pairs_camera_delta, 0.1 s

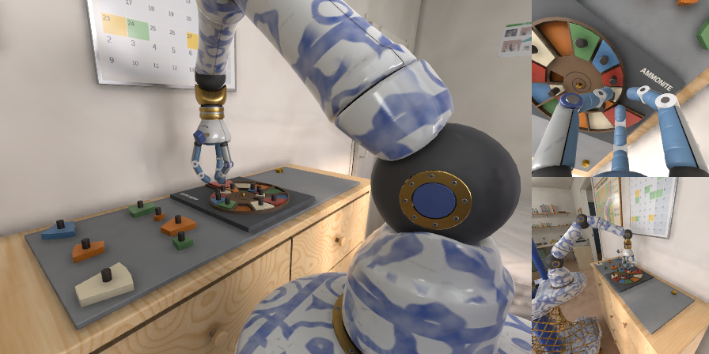R -133 0 702, 0 96 26, -79 -17 59, 24, tips 0 -21 146, 17 10 146, -18 10 147. Base. Camera 266, 2 -96 -27

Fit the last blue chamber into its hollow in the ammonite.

position x=-42 y=+5 z=-30 rotation rx=+0.0 ry=+1.9 rz=+0.5 grip=-1 thumb thumb_x=+0 thumb_y=+0 thumb_z=+0 index index_x=+0 index_y=+0 index_z=+0 middle middle_x=+1 middle_y=+0 middle_z=+0 | base forward=+0 left=+0 turn_left=+0.0
